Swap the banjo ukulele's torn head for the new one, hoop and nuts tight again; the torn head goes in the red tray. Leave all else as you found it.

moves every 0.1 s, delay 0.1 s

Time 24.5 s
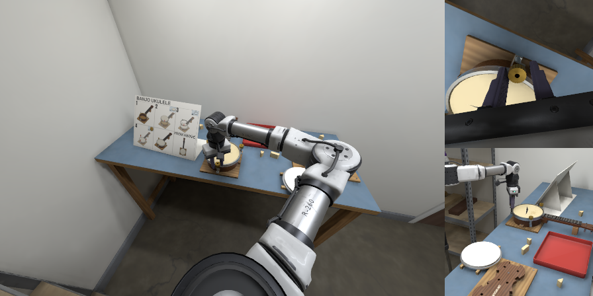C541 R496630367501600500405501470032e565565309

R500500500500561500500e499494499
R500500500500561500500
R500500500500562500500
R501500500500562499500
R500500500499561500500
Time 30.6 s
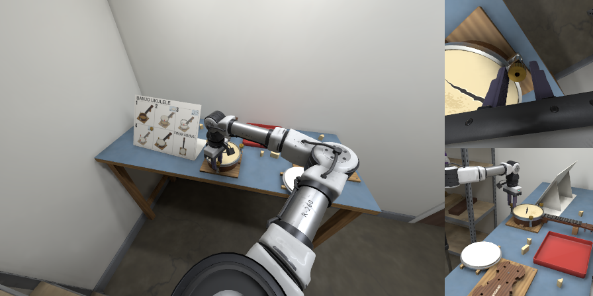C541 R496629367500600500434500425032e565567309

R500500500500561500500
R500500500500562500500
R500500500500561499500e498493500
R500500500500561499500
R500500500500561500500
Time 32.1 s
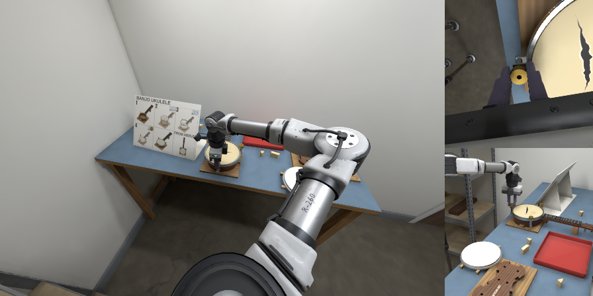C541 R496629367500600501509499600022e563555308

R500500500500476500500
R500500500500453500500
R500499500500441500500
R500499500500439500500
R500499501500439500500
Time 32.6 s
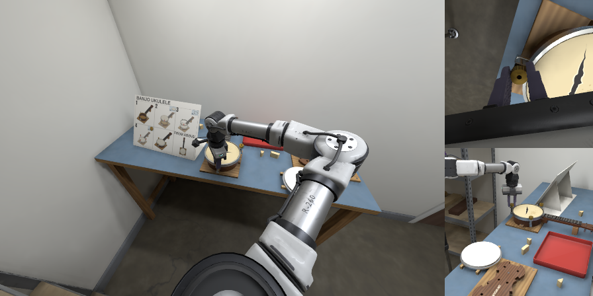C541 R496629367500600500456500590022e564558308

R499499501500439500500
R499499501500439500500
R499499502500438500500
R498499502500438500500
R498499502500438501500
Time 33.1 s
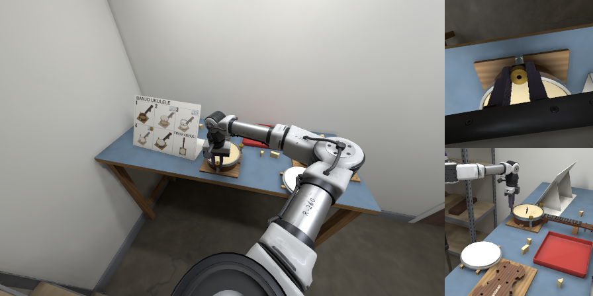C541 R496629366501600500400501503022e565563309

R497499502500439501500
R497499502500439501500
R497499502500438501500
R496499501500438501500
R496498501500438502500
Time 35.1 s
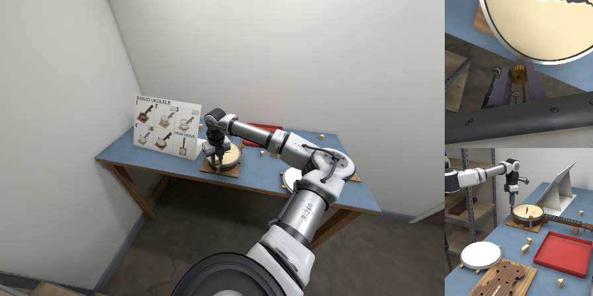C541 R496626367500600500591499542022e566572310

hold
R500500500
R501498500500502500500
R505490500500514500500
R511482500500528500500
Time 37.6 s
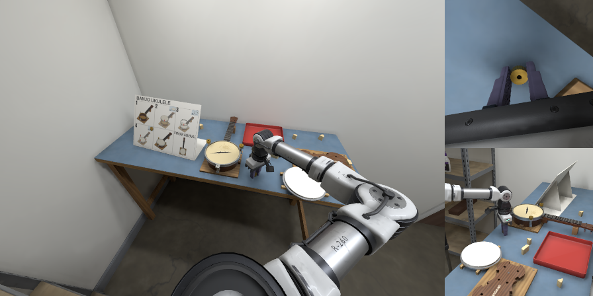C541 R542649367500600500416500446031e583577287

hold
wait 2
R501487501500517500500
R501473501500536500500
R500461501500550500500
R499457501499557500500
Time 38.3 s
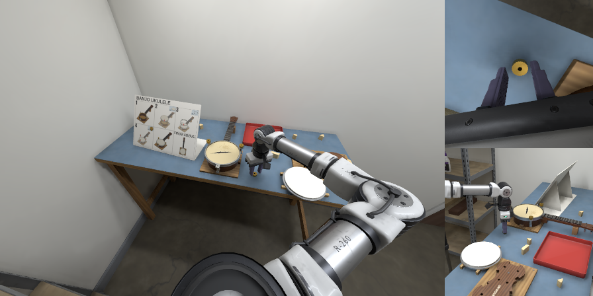C541 R542642367500600500403500476034e583574286

R496456507499560500500
R493459514500561499506
R489467524500561499500
R486476533500561500500
R482487539499561500500e474492535
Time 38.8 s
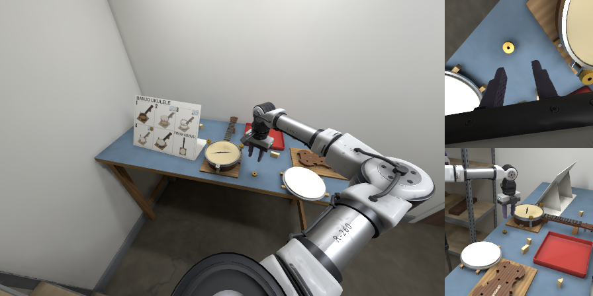C541 R539622374500600500432500573040e579561291

R481495542500561500500
R481500542500561500500
R482501540500558500500
R484501534500549499500
R488501527501538499500
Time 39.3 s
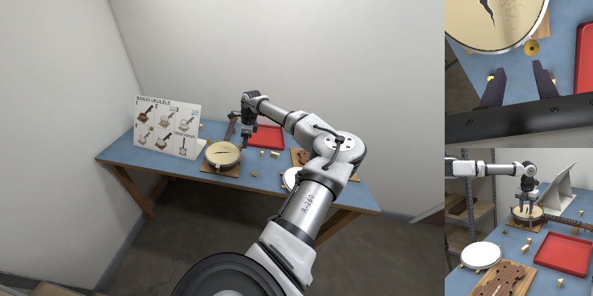C541 R529620395500600499530501595040e564558309

R494500515501522500500
R498500505501509500500
hold
hold
R501508500500500500496
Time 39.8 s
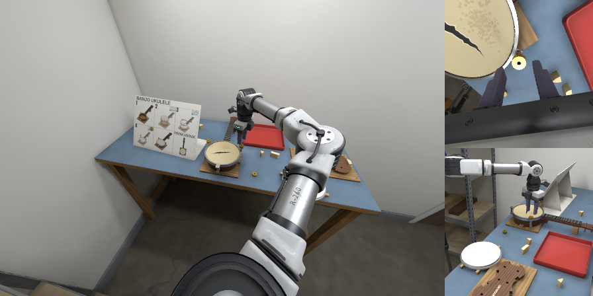C541 R527620400500600500555500583040e557558315

R501517499500500500494
R501522499
R500520500
R500515500500501500500
R500510500500501500466
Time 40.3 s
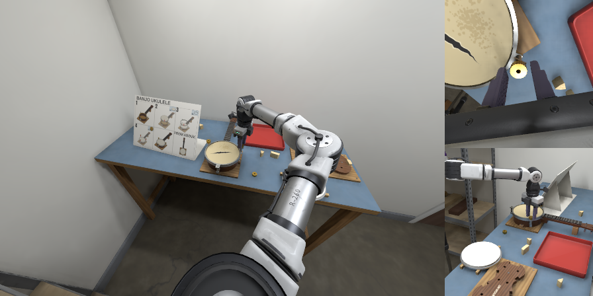C541 R527628400500600500556500583034e558561315

R500505500500500500500
hold
hold
R500502500500496500500
R500502500500476500500
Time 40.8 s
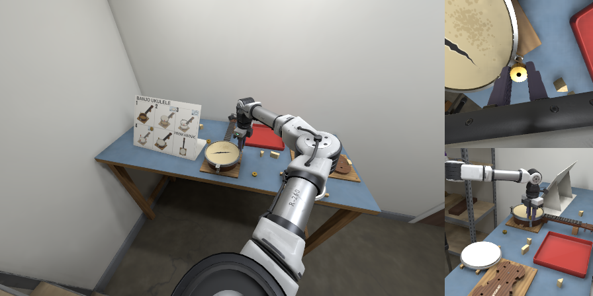C541 R527630400500600500556500583022e558563315

R500502500500453500500
R500502500500441500500
R500502500500438500500
R500502500500438500500
R500502500500438500500
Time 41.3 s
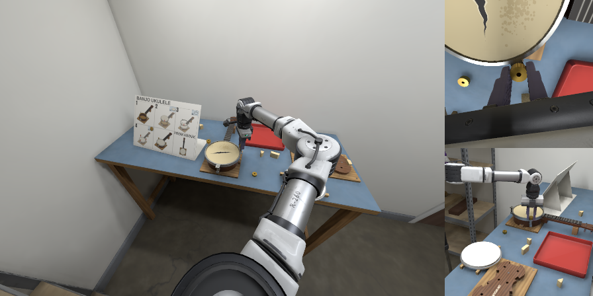C541 R527630400500600500474500596022e559565315

R500502500500438500500
R500502500500437500500
R500502500500437500500
R500502500500438500500
R500502500500438500500
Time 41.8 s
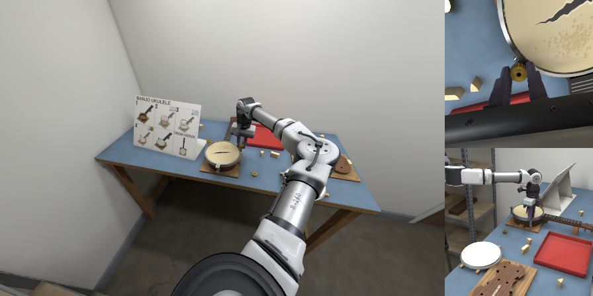C541 R527630400500600500402500521022e559567315

R500502500500438500500
R500502500500438500500
R500502500500438500500
R500502500500438500500
R500502500500438500500
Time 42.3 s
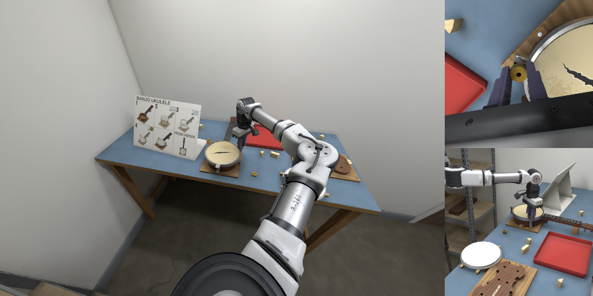C541 R527630400500600500436500423022e560569315

R500501500500438500500
R500501500500438500500
R500501500500438500500
R500501500500437500500
R500501500500437500500
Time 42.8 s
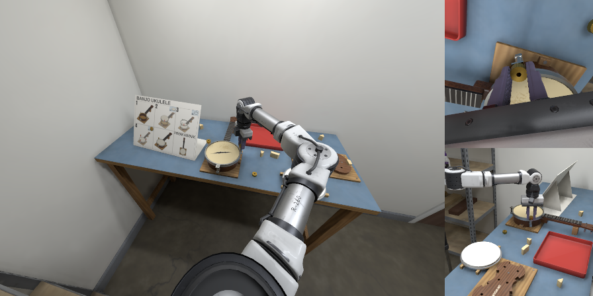C541 R527630400500600500539500408022e560571315

R500501500500438500500
R500501500500438500500
R499501500500442500500
R499501500500462500500
hold
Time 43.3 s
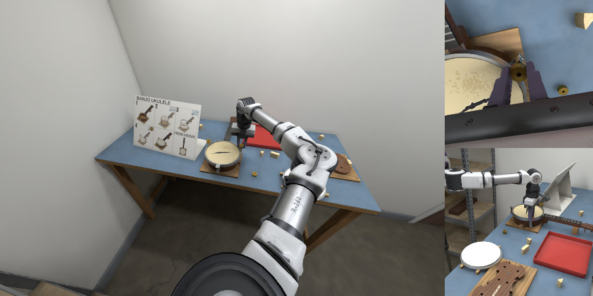C541 R527629400500600500599500487022e560572315

R500501500500497500500
hold
R500501500500499500510
hold
R499501500500500500500
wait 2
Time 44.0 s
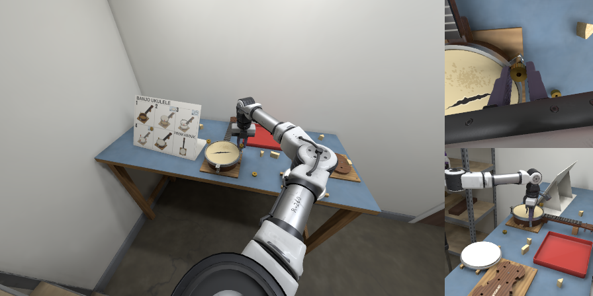C541 R527630400500600500600500493027e560572315

hold
R500500500500504500500
R500500500500524500500
R500500500500546500500
R500500500500559500500
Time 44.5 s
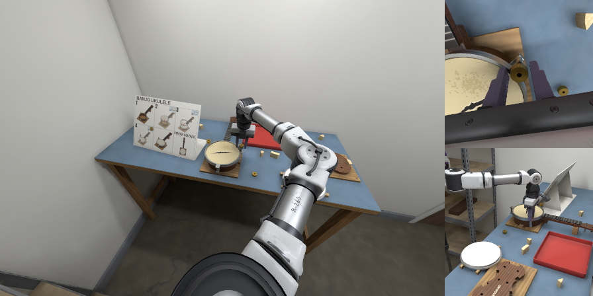C541 R527630400500600500596500471032e560572315

R500500500500561500500
R500500500500561500500
R500500500500561500500
R500500500500562500500
R500500500500562500500e500500500
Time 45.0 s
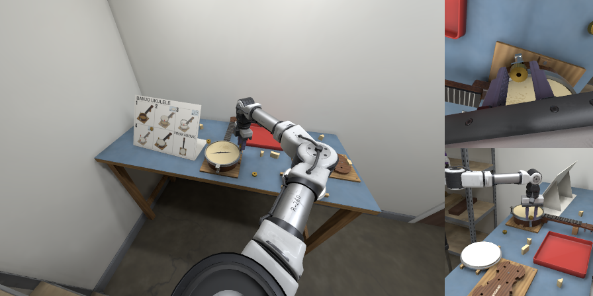C541 R527630400500600500520500402032e560571315

R500500500500561500500
R500500500500561500500
R500500500501561500500
R500500500500561500500
R501500500500561500500
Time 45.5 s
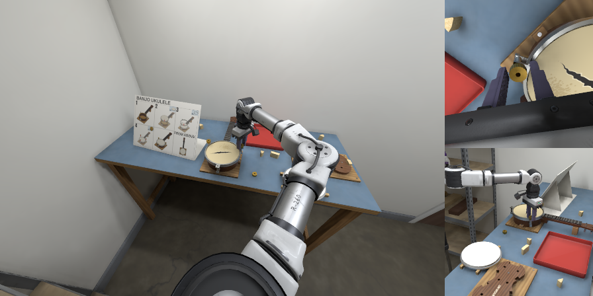C541 R527630400500600500422500437032e560570315

R500500500500562500500
R500500500500562500500
R500500500500561500500
R500500500500561500500
R500500500500561500500
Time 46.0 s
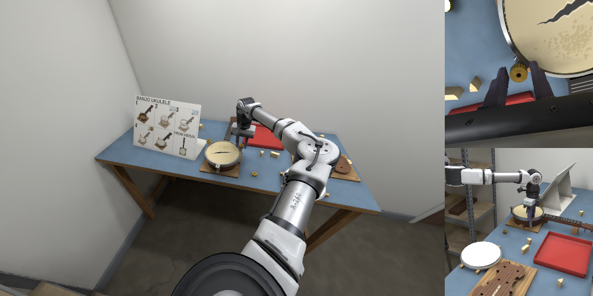C541 R527630400500600500408500540032e559567315

R500500500500561500500e499498501
R500500500500561500500
R500500500500562500500
R501500500500562500500
R500500500500561500500
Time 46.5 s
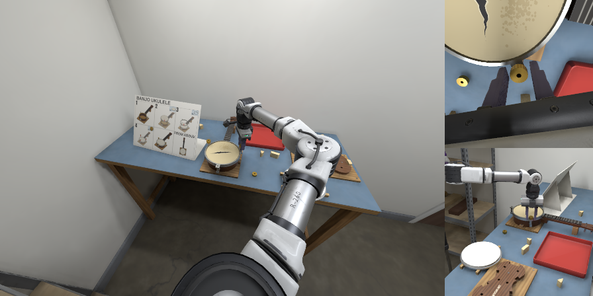C541 R527630400500600500494500600032e559565315

R500501500500557500468
R500500500500537500500
R500500500500515500500
hold
R500500500
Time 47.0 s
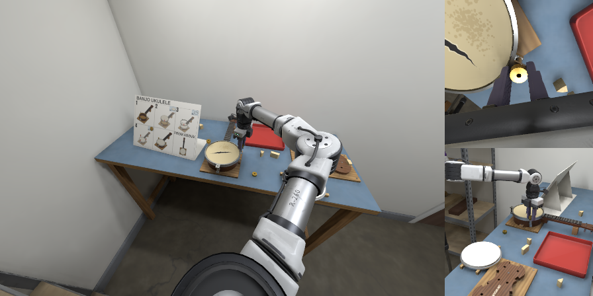C541 R527630400501600501556499583023e558563315

hold
R500500500500496500500
R500500500500476500500
R500500500500454500500
R500500500500441500500
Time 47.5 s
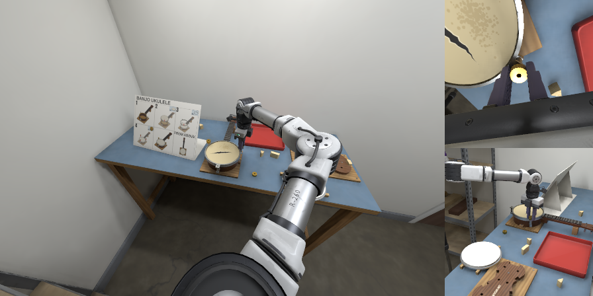C541 R527630400500600501536499593022e558563315

R500500500500439500500
R500500500500439500500
R500500500500439500500
R500500500500438500500
R500499500500438500500
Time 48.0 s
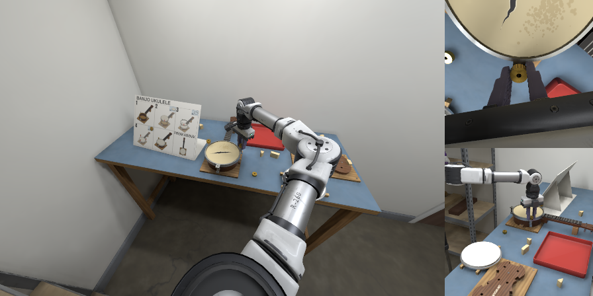C541 R527630400500600500435500576022e559566315

R500499500500439500500
R500499500500439500500
R500499500500438500500
R500499500500438500500
R500499500500439500500
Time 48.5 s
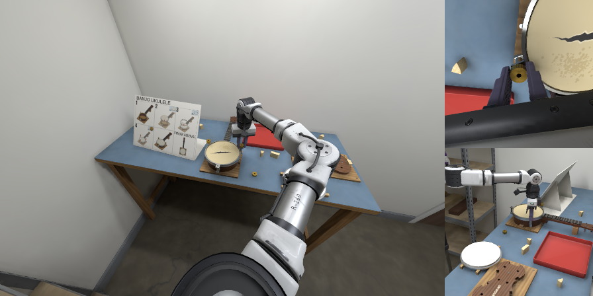C541 R527630400500600500403500477022e560568315

R499499500500439500500
R499499500500439500500
R499499500501438500500
R500499500501438500500
R500499500500439500500
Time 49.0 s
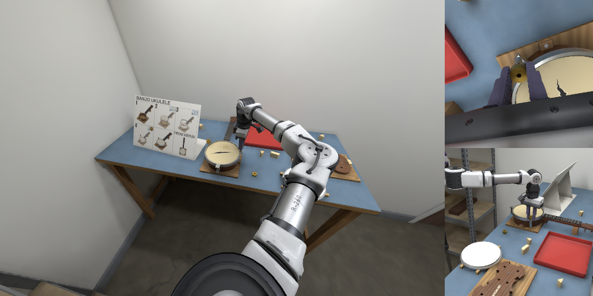C541 R527630400500600500476500403022e560570315

R500499500500439500500
R499499500500438500500
R499499500500438500500
R499499500500439500500
R499499500500439500500
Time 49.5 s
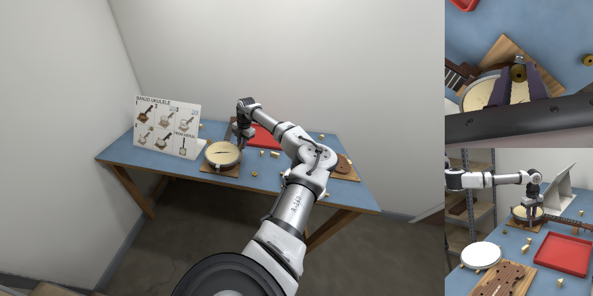C541 R527630400500600500575500434022e560572315

R500499500500443500500
R500499500500463500500
R500499500500485500500
hold
hold
